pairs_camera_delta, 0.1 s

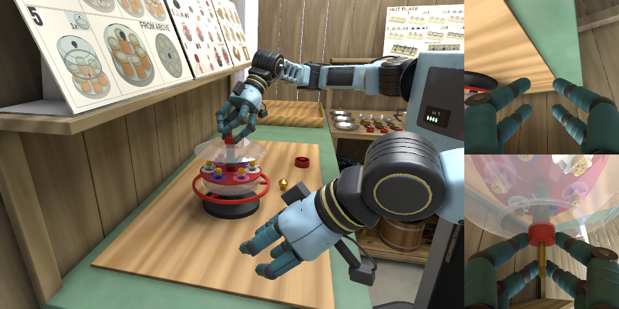R -12 -54 721, -49 86 -17, 68 25 -69, 24, tips 18 -20 131, 19 21 131, -19 7 127, -19 -7 127. L 46 140 417, -53 55 64, -60 30 -75, 24, tips 18 20 131, 19 -20 131, -19 -20 131, -19 21 131. Base. Camera 427, -1 -93 -36

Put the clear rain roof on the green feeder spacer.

R: position x=+0 y=+1 z=+1 rotation rx=+0.1 ry=-0.3 rz=-0.2 grip=-14 thumb thumb_x=+0 thumb_y=+3 thumb_z=-1 index index_x=+0 index_y=-4 index_z=-1 middle middle_x=+0 middle_y=-1 middle_z=+0 ring ring_x=+0 ring_y=+1 ring_z=+0 | L: position x=+0 y=+0 z=+0 grip=-1 thumb thumb_x=+0 thumb_y=+0 thumb_z=+0 index index_x=+0 index_y=+0 index_z=+0 middle middle_x=+0 middle_y=+0 middle_z=+0 ring ring_x=+0 ring_y=+0 ring_z=+0 | base forward=+0 left=+0 turn_left=+0.0
